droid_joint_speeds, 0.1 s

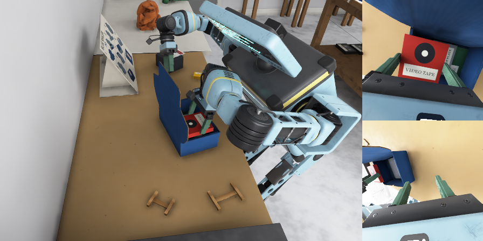R joints 121 101 -73 121 125 -83 23, 362 -399 144, 13 52 -84, 0 -85 -53, 64. L joints 143 9 -91 117 94 -88 108, 387 -28 124, 27 0 -96, -1 -100 0, 104. Torso joints 306. Base. Camera 781 694 841, -31 -69 -66, -92 39 3

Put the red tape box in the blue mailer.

[-0.01, -0.01, -0.01, 0.00, -0.01, 0.01, 0.00, 0.42, -0.13, -0.70, -0.10, -0.71, -0.13, 0.07, -0.01, 0.16, 0.006, 0.000, 0.000, 0.00]
